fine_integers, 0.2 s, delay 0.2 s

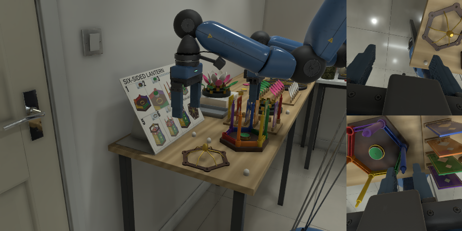R 410 -26 164, 0 0 -100, 0 -100 0, 30. L 482 418 236, 0 0 -100, 0 -100 0, 94. Base. Camera 126 1092 489, 48 -81 -34, -86 -51 0
41010,-2562,16418,-31388,27,54,2994,48199,41759,23572,31415,1,7,9400,0,0,0

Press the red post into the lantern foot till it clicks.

38737,-7846,19211,-31417,37,138,2994,48254,41736,23480,31416,0,-3,9400,-11,-2,0
